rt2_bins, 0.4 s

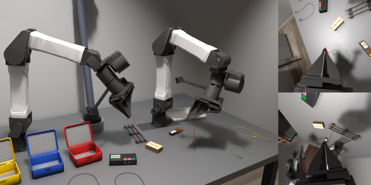R 197 97 135, 12 60 -79, -82 -39 -42, 4. L 303 300 139, 21 -50 -84, -80 41 -44, 4. Camera 1061 -219 532, -88 36 -32, 38 92 2

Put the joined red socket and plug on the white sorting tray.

0 119 126 141 148 66 192 255 126 82 136 110 87 55 255
